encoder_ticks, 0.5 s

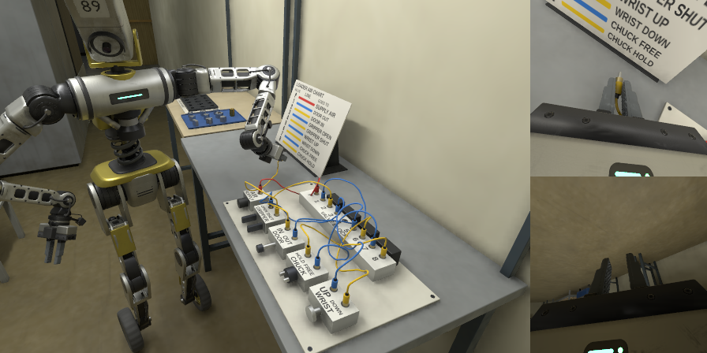R joints -8 59 -97 111 -33 -86 159, 45 -346 705, 38 -44 -81, 76 65 0, 26. L joints 95 66 -127 119 54 -110 -21, 316 456 957, -13 79 -60, 98 17 2, 12. Torso joints 474. Base. Camera 1138 -289 1491, -68 55 -49, 63 78 0
1956,2723,948,3312,1677,1067,3852,26,3129,2794,601,3397,2663,795,1808,12,474,0,0,2048

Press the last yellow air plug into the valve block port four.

1956,2722,948,3310,1677,1068,3852,26,3216,2800,682,3458,2723,734,1959,0,475,0,0,2048
